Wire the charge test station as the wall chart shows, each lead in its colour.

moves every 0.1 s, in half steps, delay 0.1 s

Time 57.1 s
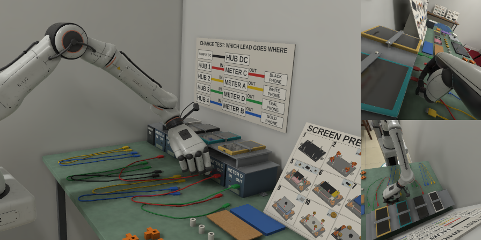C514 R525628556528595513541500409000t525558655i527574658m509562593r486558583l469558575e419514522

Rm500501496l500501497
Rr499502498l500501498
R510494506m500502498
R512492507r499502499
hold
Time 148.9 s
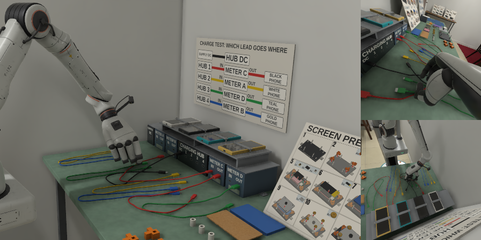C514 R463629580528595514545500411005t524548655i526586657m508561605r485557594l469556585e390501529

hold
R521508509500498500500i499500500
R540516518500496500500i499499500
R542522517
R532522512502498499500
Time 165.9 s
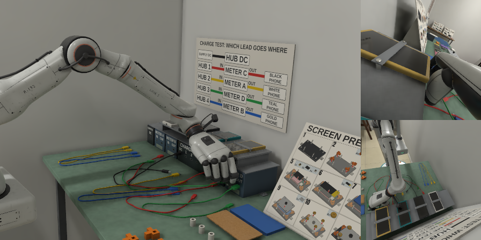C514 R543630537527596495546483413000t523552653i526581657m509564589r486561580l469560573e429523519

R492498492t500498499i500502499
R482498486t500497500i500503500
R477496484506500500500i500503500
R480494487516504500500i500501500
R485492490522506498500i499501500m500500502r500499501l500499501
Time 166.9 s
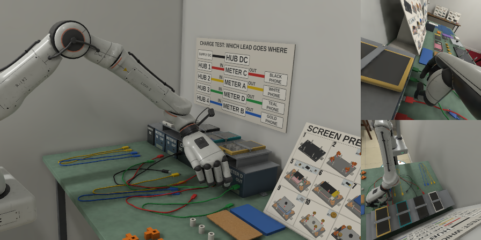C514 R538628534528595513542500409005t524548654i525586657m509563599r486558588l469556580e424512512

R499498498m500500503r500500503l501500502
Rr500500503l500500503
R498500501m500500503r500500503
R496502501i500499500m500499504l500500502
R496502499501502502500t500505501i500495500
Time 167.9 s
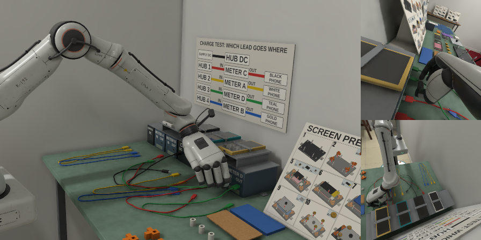C514 R537629534528595513542500409000t524554655i526578657m509561605r486557593l469556584e424513512

Rt500504499i500494499
Rt500505499i501494498
R500496500
R502494499t501503498m500501500
R501494498t501510495i502490494m500500496r500500497l501500497
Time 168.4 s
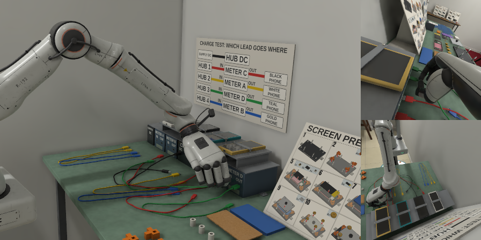C514 R537629534528595513542500409000t524556656i527574658m509561605r486557593l469556584e425513512

R501496498t502515491i503484490m500499495r500500496l501501496
Rt502517491i503483489m500500495r500500496
Rm500500495r500500496l501501496
Rm500500495r500500496
R501496502m500500496r500501496l500501497
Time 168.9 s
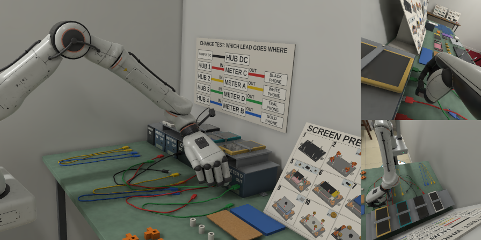C514 R538628533528595513542500409000t524556655i527574657m509561598r486557588l470557579e425513512

R503496503m500500496r499501496l500501497
R504496505m500500496r499501496l500501497
R504496507m500500496r499501496l500501497
R504494507m500501497r500501497l500501497
Rm500501497r500502498
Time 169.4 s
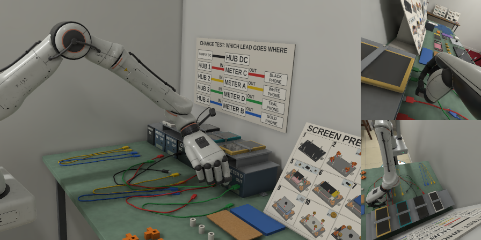C514 R538628534528595513542500409000t524556655i527574657m509561592r486558582l469559574e425513512

Rm500502498r500502498
hold
Rr499502499
R505496505
R508496506
R510498507
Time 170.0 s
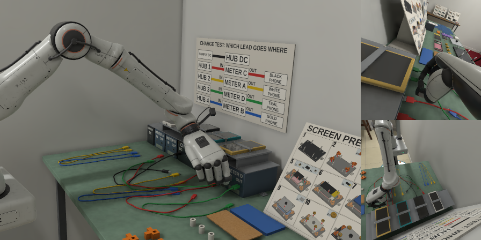C514 R538628534528595513542500409000t524557655i527574657m509564589r485561580l469559572e425513512

R511496509
hold
R505496505
R508496506
hold
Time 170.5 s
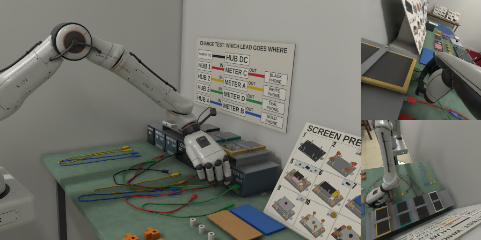C514 R539628535528595513542500409000t524557655i527574657m509564589r485561580l469559572e425514513

hold
hold
hold
hold
hold
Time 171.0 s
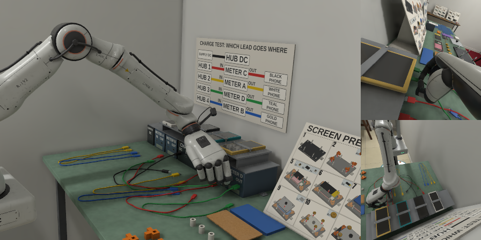C514 R539628535528595513542500409000t524557655i527574657m509564589r485561580l469559572e425514513

hold
hold
R505498503
R502500499
R502500499t502511494i502490493m500499503r500499502l501499502
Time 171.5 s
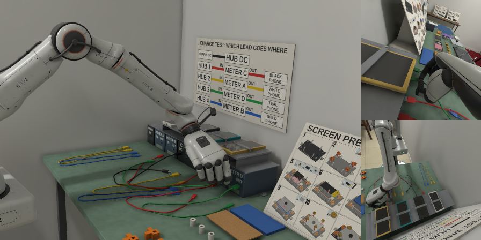C514 R539628534528595513542500409000t524557655i527573657m509564589r485561580l469559572e425513512

Rt501499497i500503497m500499508r501495505l501499505
Rt500491499i498512499m500496512r500497512l502496508
Rt499490500i497513500m500498511r500498510l501497509
Rt500490502i497511502m500500504r500500507
R498498499t500496501i499503501m499501503r500500503
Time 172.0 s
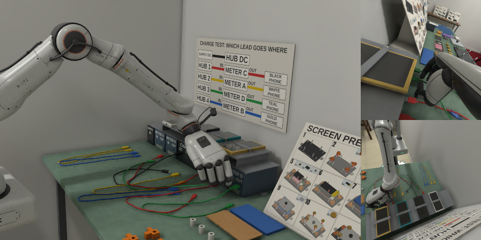C514 R539628535528595513542500409003t524548654i525586656m509560602r486557591l470555582e425514513

Rt500499501m499501503r500500502l500500502
Rt500501500
R493498496m500501502
R488498493
R490498494
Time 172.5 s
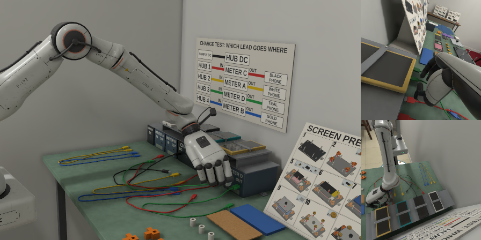C514 R538628534528595513542500409007t524546654i525588657m509561605r486557594l470555585e425513512

hold
hold
R508498508495496495500t500499500i500500499
R517498516488494493500
R519500517
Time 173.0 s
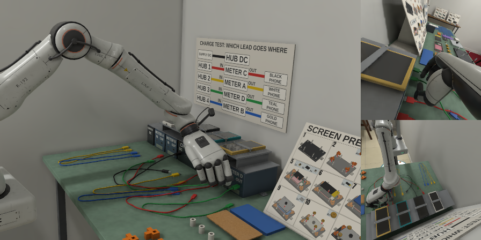C514 R539628535529595511544497410007t524546654i525588656m509561605r486557594l470555585e425513513

R516500512
R507500504499500498500
hold
R498498499
hold
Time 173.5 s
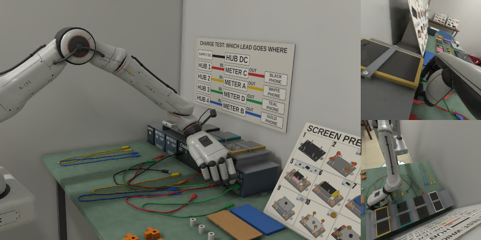C514 R542628537531595508544493411008t524546654i525588656m509562605r486557594l470555585e427517515

hold
Rt500505500i500496500
hold
Ri500496500
Rt500503500i500495500
hold
Rt500498500i500495500
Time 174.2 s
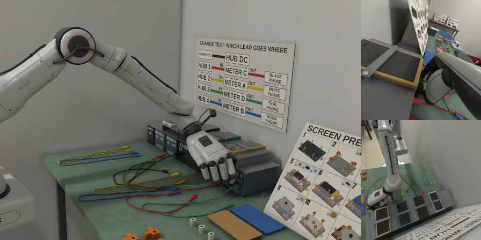C514 R542628537531595508544493411001t524550655i525584657m509562605r486557594l470555585e427517515

Rt501501499i501497499
Rt502509496i502491495m500500496r500500496l501501497
Rt502516492i503485491m500499495l501501496
Rt502517492i503484491r500500496
Rt502517492i503483491m500500495r500500496l501501496
Rm500500495r500500496
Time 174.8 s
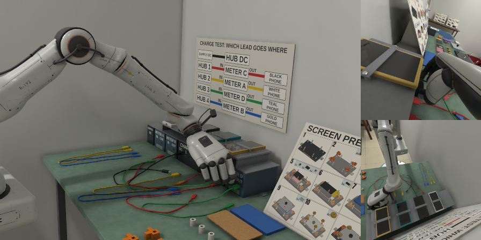C514 R542628537531595508544493411000t524553653i526580656m509561601r486557590l470556581e427517515

Rr500501496l501501497
Rm500500496r500501496l500501497
Rm500500496r500501496l500501497
hold
Rm500501497r500501496l500501497
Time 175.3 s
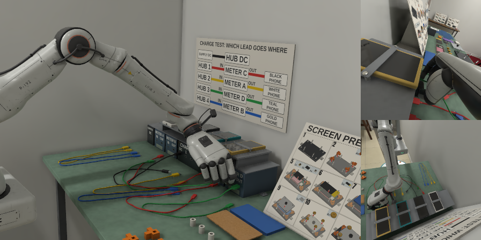C514 R542628537531595508544493411000t524553654i526580656m509561594r486558584l470558576e427517515

R498496499
R495496497
R493496496m500502498r499502499l500501499
hold
hold
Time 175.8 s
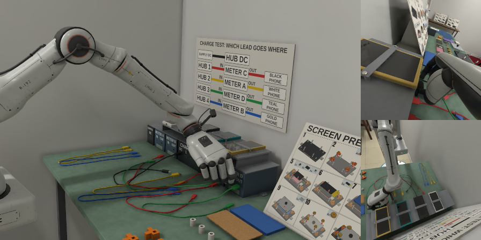C514 R542628537531595508544493411000t525553654i526580656m509563590r486560580l469559573e426516515

R496498493
R497498490
hold
R498498492
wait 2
R501498487
R502498485
R502498485
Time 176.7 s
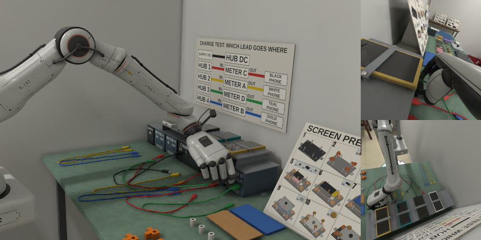C514 R542628536531595508545493411000t525551654i526578656m509564589r486560580l469560572e427516515

hold
Rt502519491i503487492r500501499
hold
hold
R504496484
R505496482
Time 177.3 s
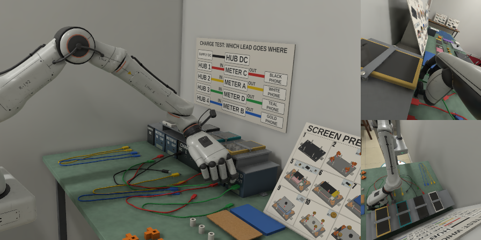C514 R542628536531595508545493411000t525550654i529577656m509564589r486561579l469560572e427516515

Ri500486491
R505498482
hold
hold
R505498480
R506498478
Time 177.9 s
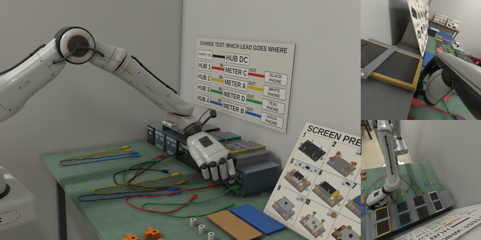C514 R542628536531595508545493411000t525548654i527576655m509564589r486561579l469560572e427516515

hold
hold
R506498478
R509498474
Ri502490492
hold
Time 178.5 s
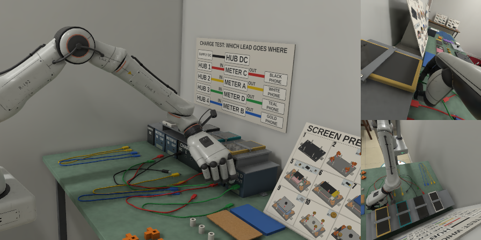C514 R543628535531595508545493411002t524545655i527573654m509564589r486561579l469560572e427516514

Ri502491493
hold
R506500478i502491494
R503500482
R499500488
R496500493
R495500497
R494500500i502489493
R492500502i503488492
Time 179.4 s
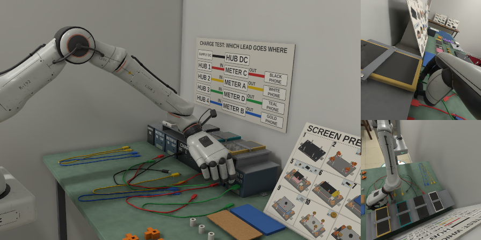C514 R542628536531595508544493411000t525548655i527576655m509564589r486561579l469560572e427516515

R492500500
hold
Rt500518492
hold
hold
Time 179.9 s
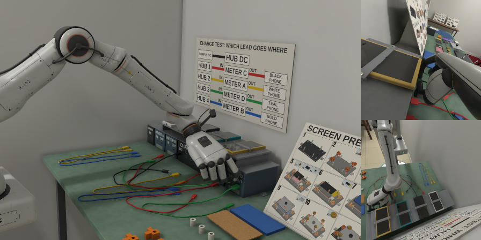C514 R541628536531595508544494410000t527551655i536577655m509564589r486561579l469560572e426516515

R499502502
R499504502
R497504503t501517492i494486491
hold
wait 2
R498502501t500509496i493492495
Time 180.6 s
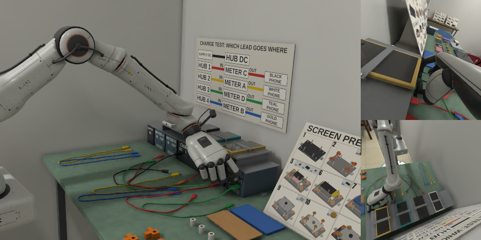C514 R541628536531595508543494410000t528551655i538577655m509564589r486561579l469560572e426516515

R499500498t499500500i498499499
Rt500499500i501500500
Rt500499500i503501500
Rt500498500i501502500
Rt500498500i501503500m500500501r500500501l500500501
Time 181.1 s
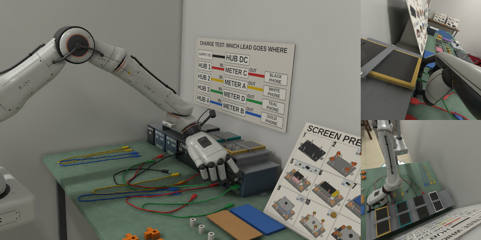C514 R541629536531595508544494410002t527549655i538579656m509564589r486561579l469560572e426516515

Rt499494501i497509501m500499507r500499502l500500504
Rt498496500i492509501m500497510r500497509l501497507
Rt498498500i491506501m500498511r500498506l501496508
R498494499t498501499i493501500m500500508r500496506l501497506
R496482499i495500500m500501506r500498505l500500502
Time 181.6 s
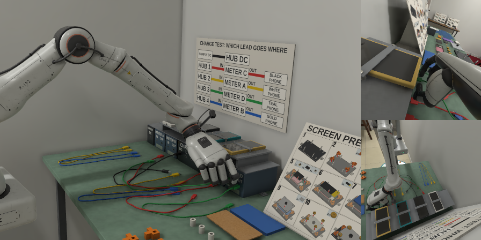C514 R541629536531595508544493411010t525544655i529589657m509561601r486558587l469556580e426516515

R496474499502500501500l501500503
R498472499507498504500i498500500r500500503
R499478498510498506500r500501502
R499486498507498504500r500501502l500500501
hold
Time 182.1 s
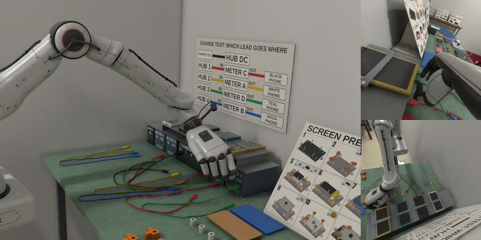C514 R541623536528595514545500411009t525545654i525589656m509562605r486556593l470556584e424512512

hold
hold
Rt500504500i500496500
Rt500505500i500495500
Ri500495500
Rt500503500i501495500
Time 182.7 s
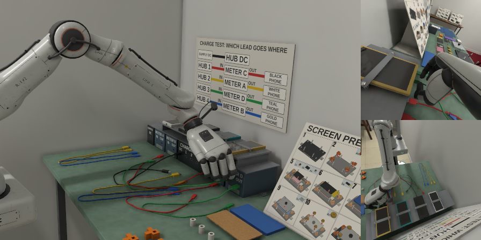C514 R541623536527595514546500411004t525549654i525585657m509562605r486557593l469556584e424512512

Rt500502500i501495500
Rt500502500i501495500
Rt500503500i500495500
Rt500504500i500495500
Rt500504500i500495500
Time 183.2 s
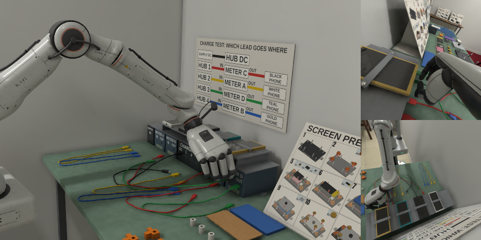C514 R541623536527595514546500411000t525552655i526578657m509562605r486557593l469556584e424512512

Rt500504500
Rt499504500
Rt500504500
Rt500502498i501496498
Rt501502498i501497498m500500496r500500496l501500496
Rm500499495
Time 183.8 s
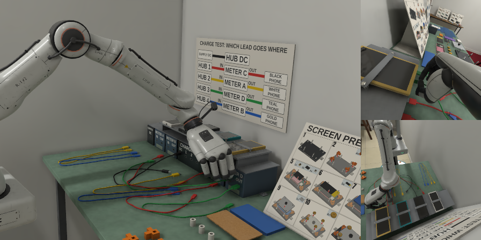C514 R541623536527595514546500411000t524557655i526575658m509562605r486557593l469556584e424512512

Rt500502499m500500495r500500496
Rm500500496r500501497l500501497
hold
R500504500m500500498r499501498
R500508500r499501498
